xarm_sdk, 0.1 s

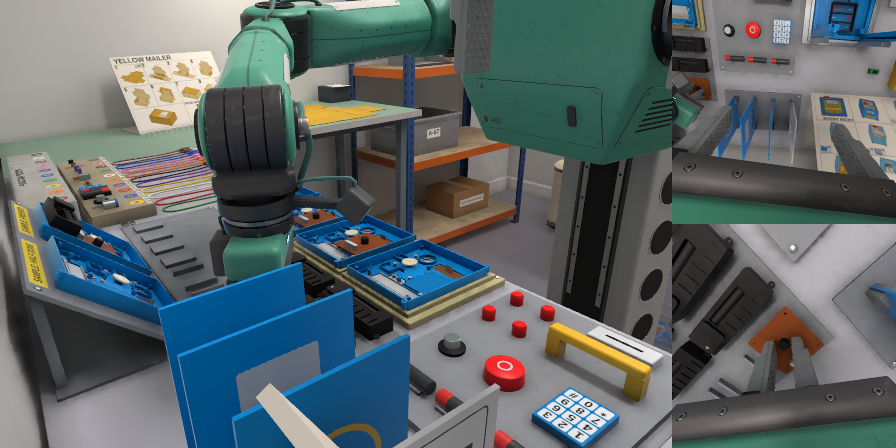R 630 133 25, 0 0 -100, 47 88 0, 18. L 545 366 293, 0 0 -100, 0 100 0, 110. Camera 755 533 307, -42 -83 -37, -88 47 -5
right.set_servo_cartesian([630.1, 132.6, 24.8, -179.9, 0.0, 152.0])
right.set_gripper_position(137)
left.set_servo_cartesian([545.4, 365.9, 292.5, -180.0, -0.1, -180.0])
left.set_gripper_position(850)

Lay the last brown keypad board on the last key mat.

right.set_servo_cartesian([629.8, 133.3, 19.2, -180.2, 0.3, 151.8])
left.set_servo_cartesian([545.4, 365.8, 292.6, -180.0, -0.1, -180.0])
